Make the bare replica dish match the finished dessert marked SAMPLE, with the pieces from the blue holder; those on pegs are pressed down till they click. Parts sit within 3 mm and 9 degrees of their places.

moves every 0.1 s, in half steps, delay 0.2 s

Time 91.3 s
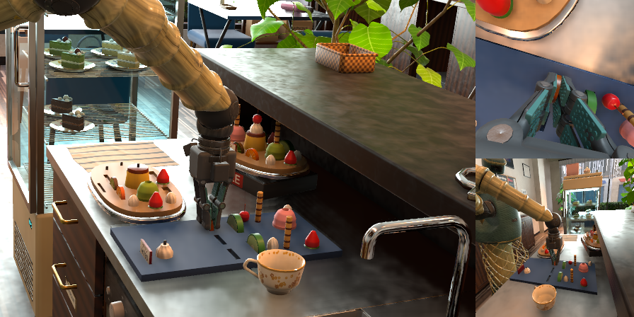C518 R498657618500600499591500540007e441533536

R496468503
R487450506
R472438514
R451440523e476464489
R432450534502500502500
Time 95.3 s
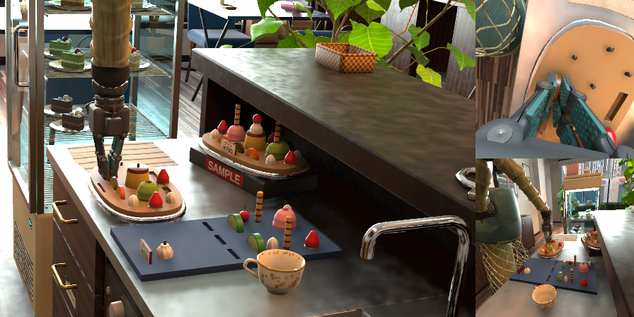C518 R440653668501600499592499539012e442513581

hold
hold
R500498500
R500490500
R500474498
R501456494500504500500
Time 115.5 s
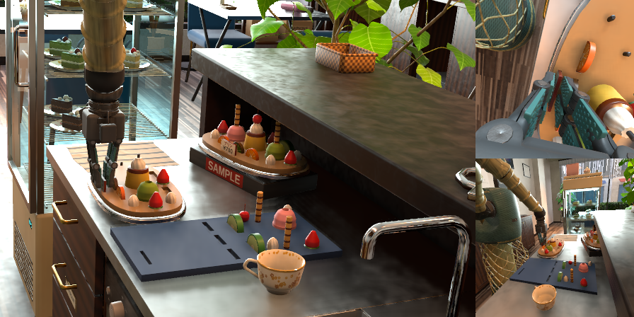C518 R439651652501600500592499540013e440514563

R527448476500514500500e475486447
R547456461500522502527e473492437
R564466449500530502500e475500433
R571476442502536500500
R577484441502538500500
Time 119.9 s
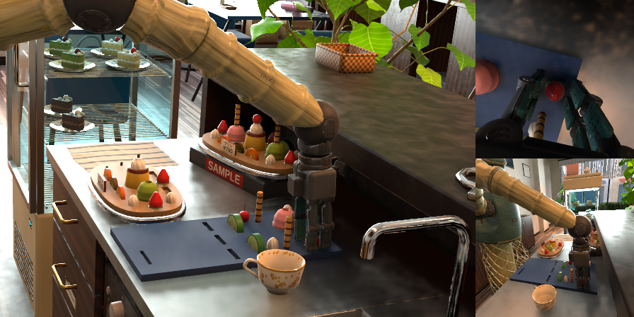C518 R550656602508600503536499407040e451541552

hold
hold
hold
hold
hold
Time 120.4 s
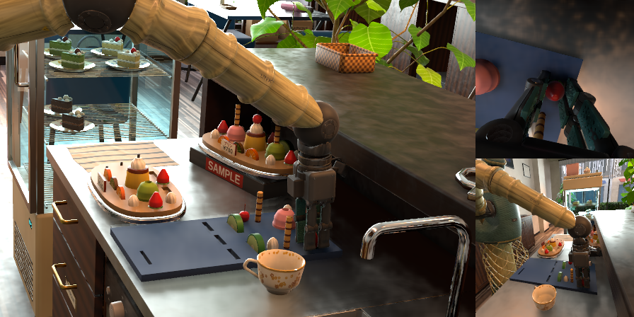C518 R550656602508600503536499407025e451541552

R498496500
R498482500
R498466500
R494442501e484472488
R490424501e480462485
R481418509e476454487
R468428520
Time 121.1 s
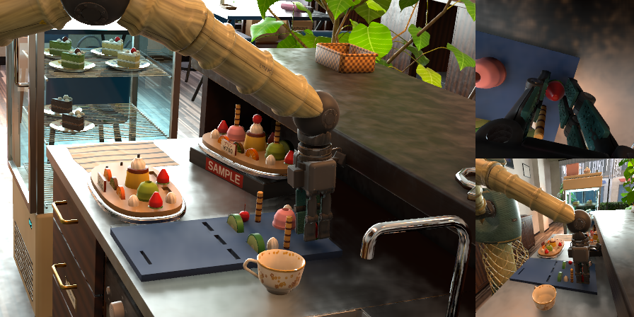C518 R549649602509600503536499407025e449537551

R452446535
R438462549
R427480560
R422492567e482462515
R421500569e486468518
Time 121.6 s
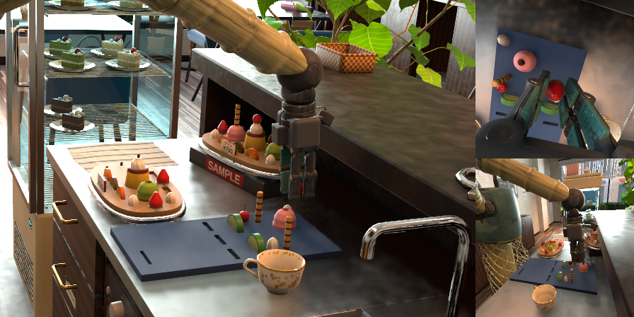C518 R536631611509600503536499407025e441520550

R422504567e487466524
R421506569e488468530
R421506569e488468534
R420508567e489470538
R421506569e490470542
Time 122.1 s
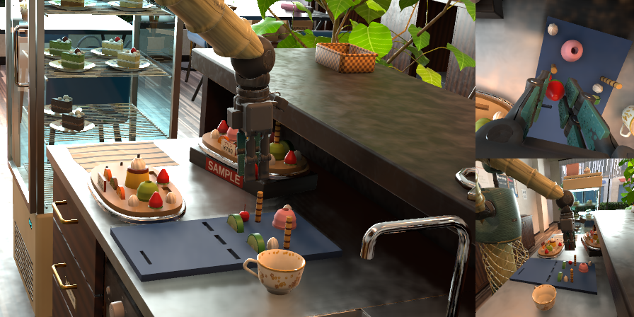C518 R515632630509600502536499407025e437510558

R421508569e490472546
R422506567e488472548
R420506567e489472550
R420506567e488474556
R420506567e486474558
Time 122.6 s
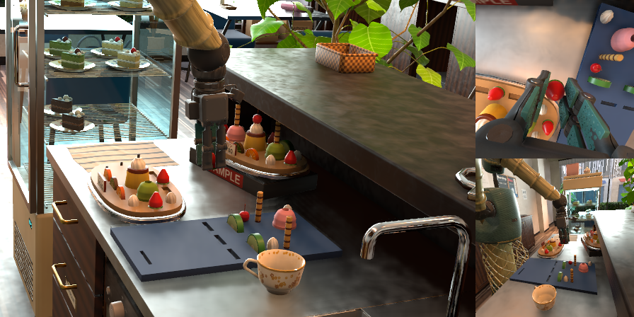C518 R493634649509600502536499407025e433502572

R421506569e486478560
R421508569e485478565
R422510567e483480567
R422510565e481482569
R422512567e482486573
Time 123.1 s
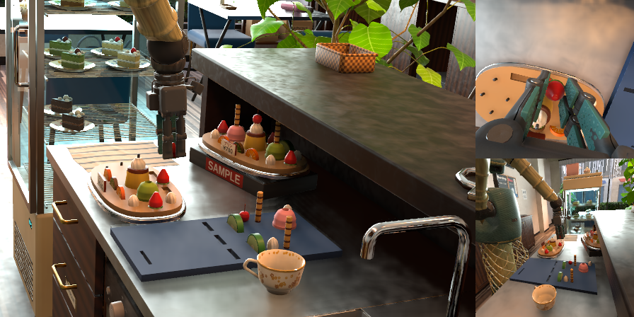C518 R473636666509600502536499407025e430496586

R422518567e482490577
R426524563e480494577
R435530553e484500575
R451534541e489506564
R471532524e496510547
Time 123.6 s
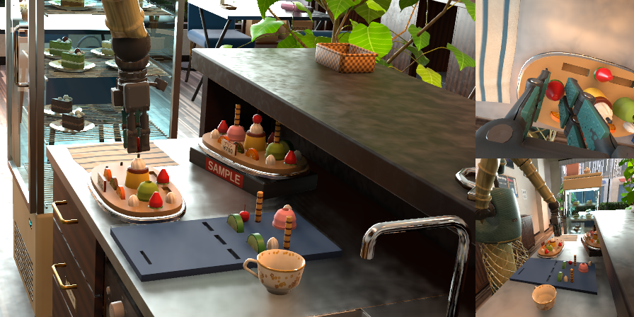C518 R450642686509600502536499407025e423492613

R487528512e502512528
R496516503
hold
hold
hold
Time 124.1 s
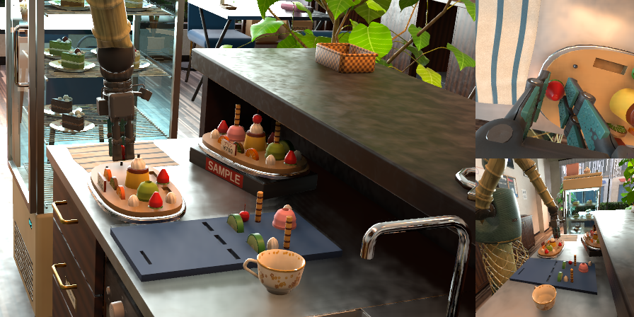C518 R445649690509600503536499407025e422494620

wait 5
R500504500
R500508500
R500512500
R500514500
R500514500
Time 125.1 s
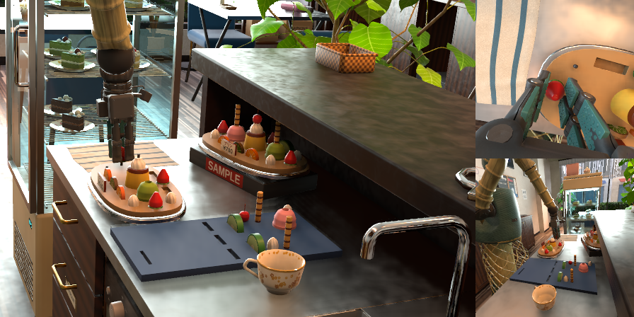C518 R445650690509600503536499407025e423495621

R500514500
R500516500
R500522500
hold
hold
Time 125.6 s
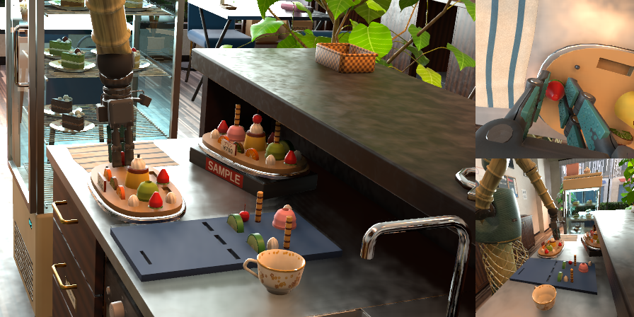C518 R445652690509600503536499407025e423496623

R500510500
R500500500
R500498500
hold
hold
